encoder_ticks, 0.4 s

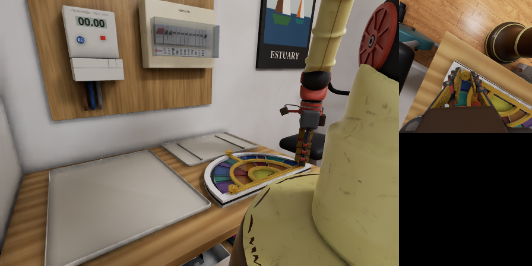R joints 71 20 40 89 0 31 96, 210 -513 55, 0 0 -100, -23 97 1, 23. Torso joints 292. Base. Camera 92 251 361, 57 -76 -30, -80 -60 0
2854,2280,2503,3056,2048,2403,3136,23,292,0,0,2048

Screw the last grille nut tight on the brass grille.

2854,2278,2504,3057,2048,2397,3717,16,292,0,0,2048
